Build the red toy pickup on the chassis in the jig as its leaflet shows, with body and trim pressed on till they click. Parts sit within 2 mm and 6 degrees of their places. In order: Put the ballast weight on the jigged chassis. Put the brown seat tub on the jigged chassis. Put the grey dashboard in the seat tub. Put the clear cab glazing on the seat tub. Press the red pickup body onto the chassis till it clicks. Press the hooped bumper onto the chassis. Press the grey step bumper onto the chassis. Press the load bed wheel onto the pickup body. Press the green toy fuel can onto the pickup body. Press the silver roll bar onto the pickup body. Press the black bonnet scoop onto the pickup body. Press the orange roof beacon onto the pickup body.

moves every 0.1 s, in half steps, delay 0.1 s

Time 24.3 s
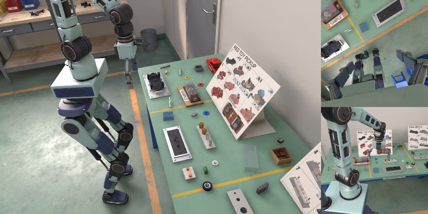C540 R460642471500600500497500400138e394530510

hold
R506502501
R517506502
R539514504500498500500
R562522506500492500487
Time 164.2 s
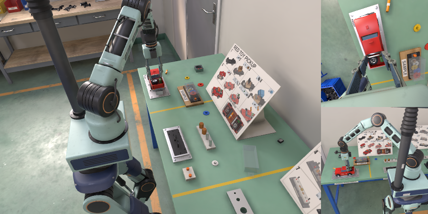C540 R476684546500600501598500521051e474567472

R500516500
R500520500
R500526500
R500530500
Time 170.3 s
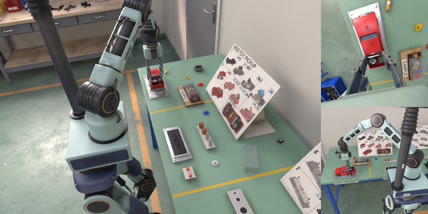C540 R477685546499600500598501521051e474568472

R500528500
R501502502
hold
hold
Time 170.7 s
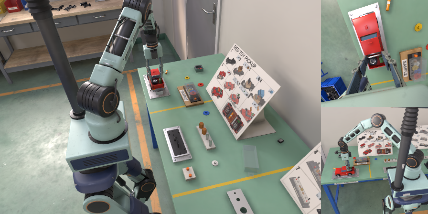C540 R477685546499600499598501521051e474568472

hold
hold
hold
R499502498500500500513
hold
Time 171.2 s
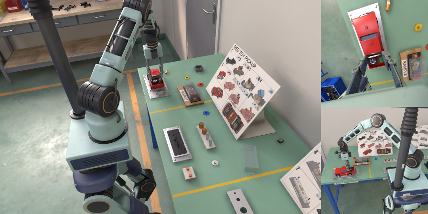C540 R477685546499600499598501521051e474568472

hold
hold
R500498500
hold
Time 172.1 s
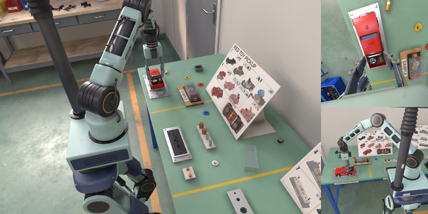C540 R477684546499600499598501521064e474568472

R527456476499504498500
R553462457500510500500
R574478439500516500490
R584492429500526500500
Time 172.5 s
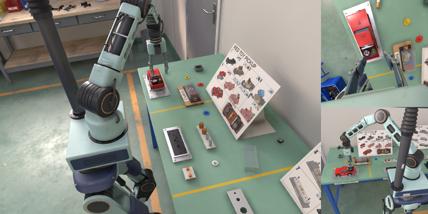C540 R488676537500600499599500514064e477560463

R586496425500534500475
R589498425500536500500
R589500425500536500485
R587502426500536500500
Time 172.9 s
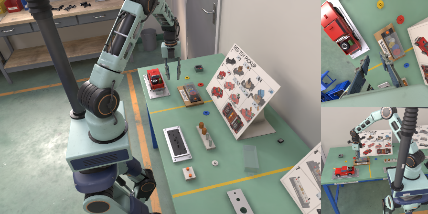C540 R505675523500600500600500491037e481556455

R586500425497536500500
R585500428499532498500
R582500430500528500500
R572500439500518500500
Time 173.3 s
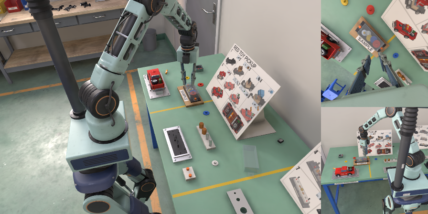C540 R527675506500600500593500463030e488554445

R556500452500510500500
R537500470
R523500481
R511500491
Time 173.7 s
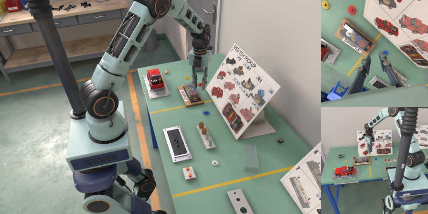C540 R536675498499600500591501459030e491555441

hold
hold
hold
B503496500
B508488500
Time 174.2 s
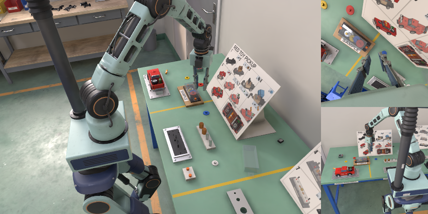C540 R536675498500600500591500459030e491555441

B514480500
B518475501
B521471501
B522469501
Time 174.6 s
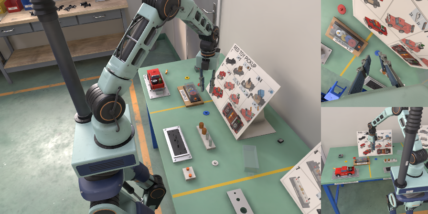C540 R544675490500600500591500460030e498555435

B521469501
B519473501
B515479500
B511485500
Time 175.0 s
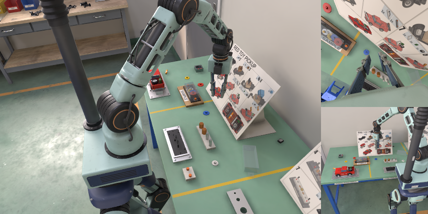C540 R556675480500600500592500460030e510555424

B505492500
hold
hold
hold
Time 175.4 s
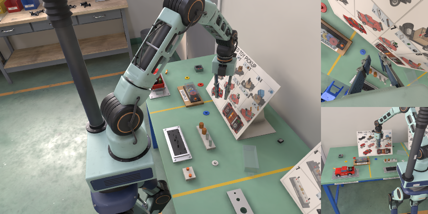C540 R558675477500600500592500460030e513555421

hold
hold
hold
R497500490
R492500478
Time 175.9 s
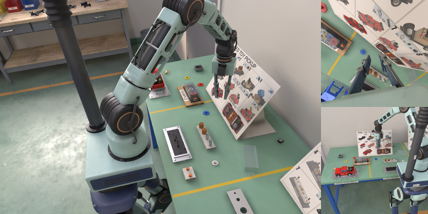C540 R558675477500600500592500460030e513555421

R487498456
R481500436500502500500
R476500414500506500500
R473498398500510500500
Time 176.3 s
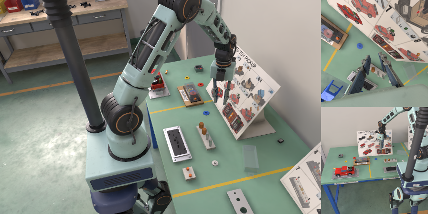C540 R555675466500600500591500459030e511550416

R477498387500514500500
R483500385498518501500
R490500384498520501500
R500500386500522503500
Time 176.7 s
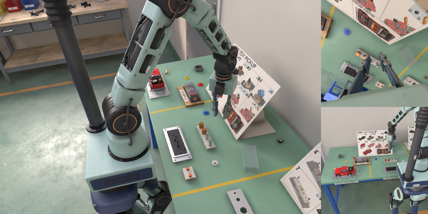C540 R551675441501600500586500448030e504542404

R520500388498522501500
R543500395498522501500
R569500420498522501500
R595502446498522501500
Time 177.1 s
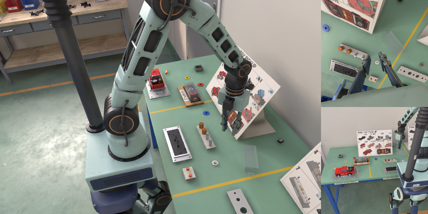C540 R558675417500600500576500435030e502540394

R609502475497522500500
R614500500499520498500
R616500519499520498500
R616504529499522498500
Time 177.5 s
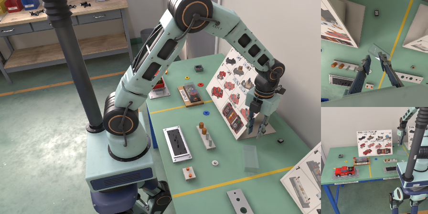C540 R586675414499600500562501422030e519552394

R613510534504520502500
R613516534510516502500
R604532536510512502500
R590548540507508502500
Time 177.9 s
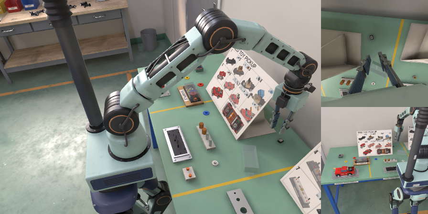C540 R607678421496600504552506415030e532565397

R563560536
R535562523
R513548513
R502530506
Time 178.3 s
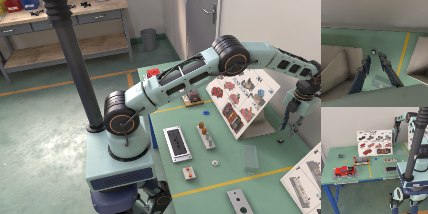C540 R618690427494600507550509414030e543586401

R500514503
hold
hold
hold
hold
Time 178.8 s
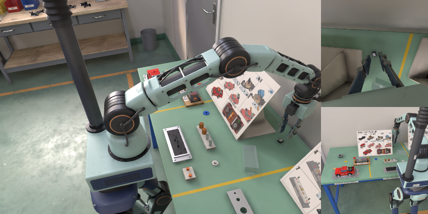C540 R618693428495600507550508414030e544588401

R498510501
R497522503499502498500
R491536505493502495500
R487544506488502492500
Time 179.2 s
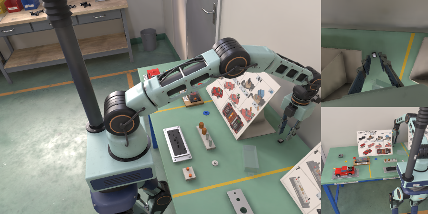C540 R618696428497600506549507413030e544588402

R489538506491500495500
R497526503495500497500
R502512499
R500504500500500500500
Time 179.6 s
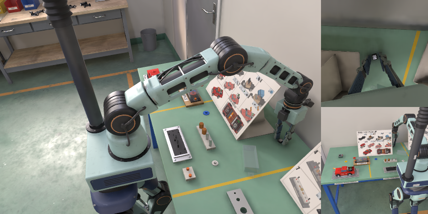C540 R616704429500600500549500413030e544589407

hold
R500500500500500500470
hold
hold
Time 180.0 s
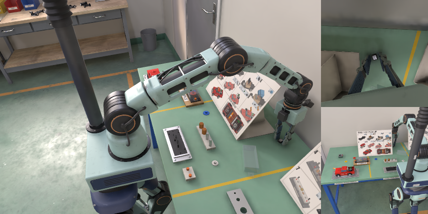C540 R616704429500600500549500413028e544589406

hold
hold
hold
hold
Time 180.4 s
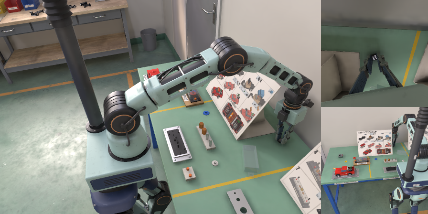C540 R616704429500600500549500413017e544589406

hold
R500488500501500502500
R500474500504500502500
R502452496509500505500
R498432488512500508500
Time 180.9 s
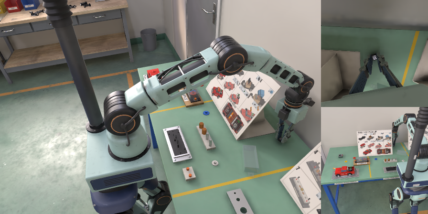C540 R616701429500600501549501413017e543588406

R484412477
R459408469501498502500
R428422463496492498500
R405442459492488496500
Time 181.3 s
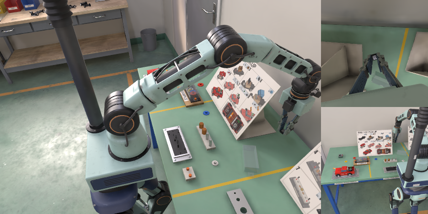C540 R612683424497600507550507414017e538575399

R392466459490484498500
R386480459492480499500
R384492463496478501500
R382498472498478501500
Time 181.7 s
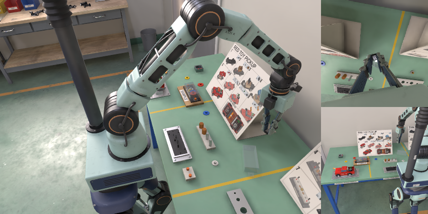C540 R590675415501600501560500420017e521553395

R382500491500476503500
R385500514500476503500
R399502547500478503500
R418502577500478503500
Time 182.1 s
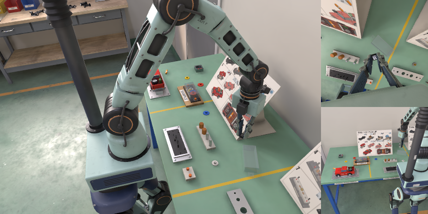C540 R564674412501600500573499432017e505541392

R446500601500476503500
R469500613500476503500
R487502619500478500500
R501502621502480499500
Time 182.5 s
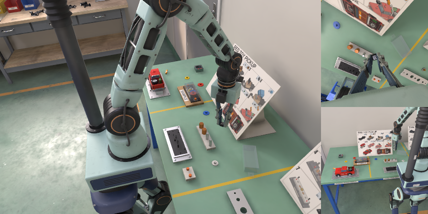C540 R550674433500600499584500446017e501540399

R509500619503484500500
R516500614501488502500
R516500598502492499500
R515500581502496499500
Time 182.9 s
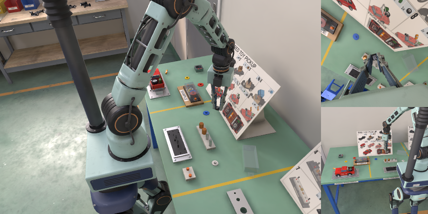C540 R551674459499600499590500457017e507546411

R512500552502498499500
R508500532
R503500513
hold
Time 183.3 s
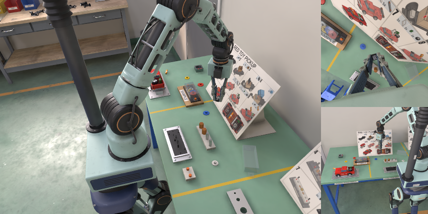C540 R553674472500600500591500459017e510551418

R502500499
hold
hold
B499503500
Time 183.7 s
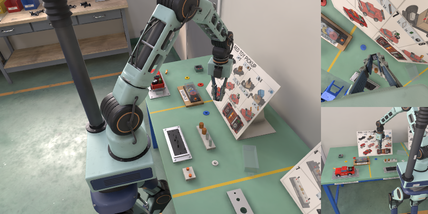C540 R553674472500600500591500459017e510551418

B499508500
B498513500
B498517500
B497521500
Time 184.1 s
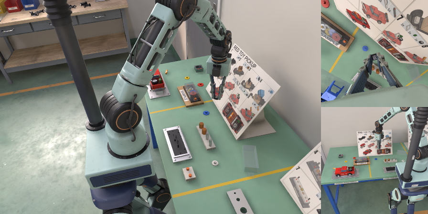C540 R552674476500600500591500459017e509551421

B497526500
B496529500
B496532500
B496534500
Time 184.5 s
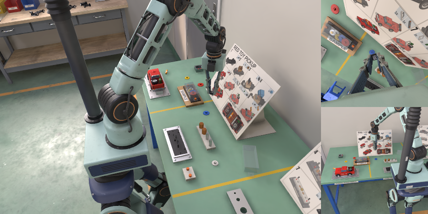C540 R548674487500600500591500459017e505551431

B495535500
B495536499
B495536499
B495535500
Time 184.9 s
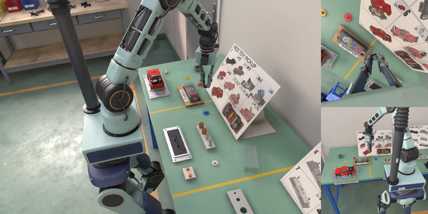C540 R543674502500600500591500459017e500551446

B496533500
B496532500
B496529500
B497525500
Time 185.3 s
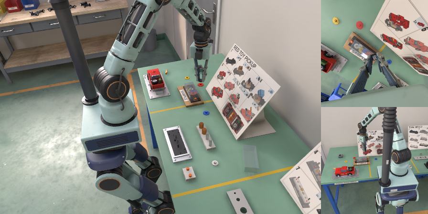C540 R538674516500600500591500459017e495551460

B497521500
B498517500
B498512500
R500500500 B499507500
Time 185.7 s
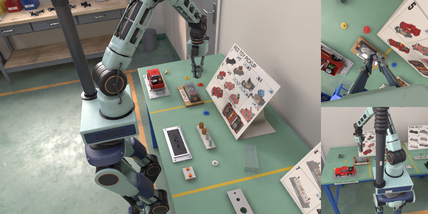C540 R535674525500600500591500459017e491551469

hold
hold
hold
hold
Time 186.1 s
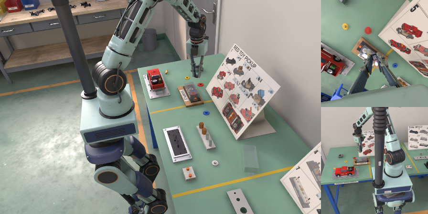C540 R535674526500600500591500459017e491551471

hold
R492500506
R482500512
R466500525500498500500
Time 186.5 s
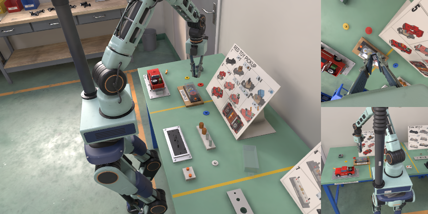C540 R533674527500600500591500459017e491551471

R449500536500492500500
R431500549500484500500
R417500560500476500500
R411500565500470500500
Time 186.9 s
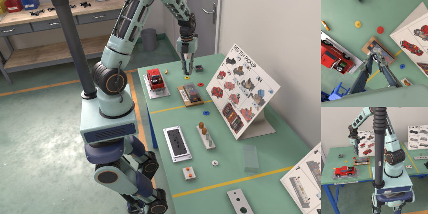C540 R521674535500600500594500467017e487550475

R411500565500466500500
R411500565501464502500
R409500566501464502500
R408500567501462502500
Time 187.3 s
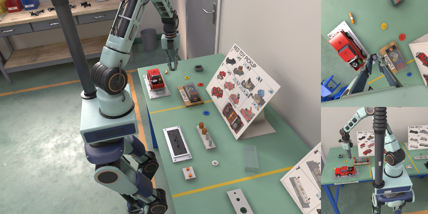C540 R500674549500600500600500493017e481550482

R409502566501464502500
R413506564500472500500
R416514561500478500500
R436528545500486500500
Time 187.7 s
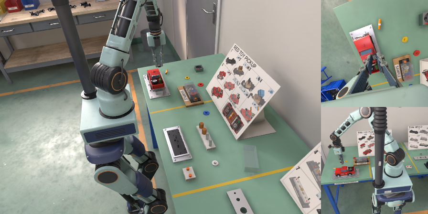C540 R480675563500600500599500517017e476553490

R459538529
R481536515
R495526504503500500500
R500512500
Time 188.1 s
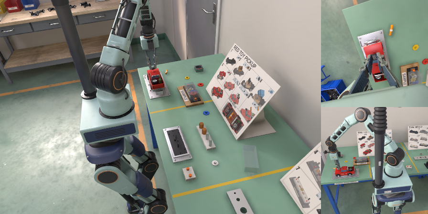C540 R472683569500600500598500521017e473559499

hold
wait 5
R500502500
R500504503
R499506506
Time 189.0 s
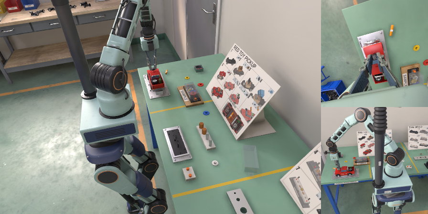C540 R472684569500600501598500521017e474559499

R499508508
R499508508
R499508506
R498508501
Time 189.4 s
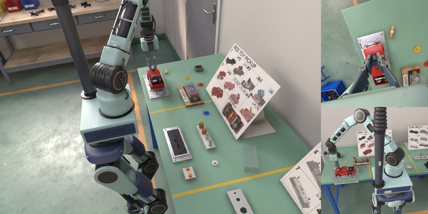C540 R472685570500600500598500521017e474561501

R500510500
R500510500
R500510500
R500510500
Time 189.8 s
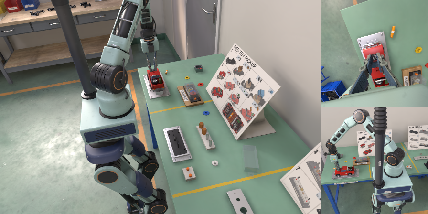C540 R472687570500600500598500521017e474562502

R500514500
R500518500
R500522500
R500524500
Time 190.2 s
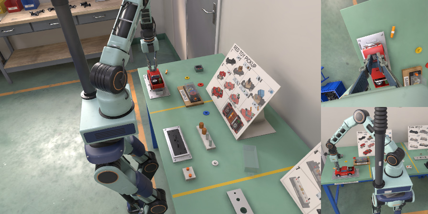C540 R472687570500600501598500521017e474562502

R500530500
R501502502
hold
hold
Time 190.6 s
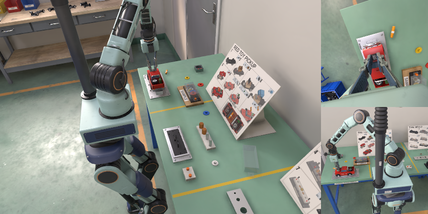C540 R472687570500600501598500521017e474562502

hold
hold
hold
R500502500500500500511
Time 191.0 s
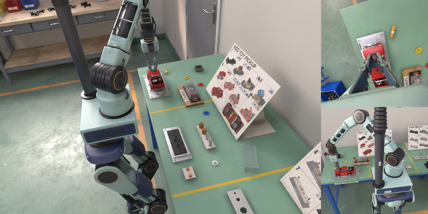C540 R472687570500600500598500521017e474562502

hold
hold
R500498500
hold
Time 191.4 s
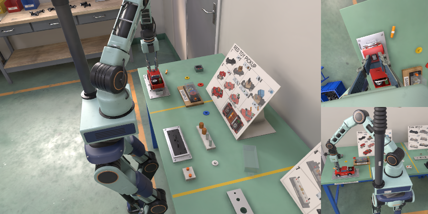C540 R472688570500600500598500521028e474562502

hold
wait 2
R500490500
R501476502
R510456510
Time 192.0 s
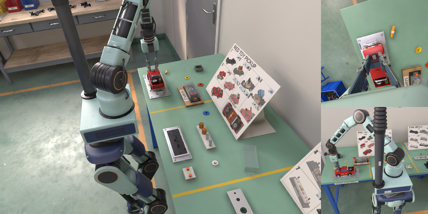C540 R472687570500600500598500521028e474562501

R523444522498506501500
R551456546498522501500
R574480569500536500503
R579518575500544500500
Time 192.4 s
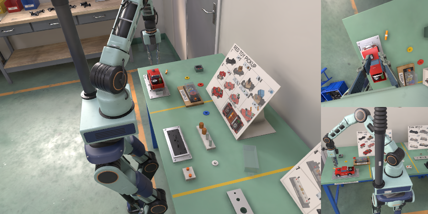C540 R478676576500600500599500514028e475561500

R572548565499542498500
R547568544499526498500
R525574524502512499500
R509558508
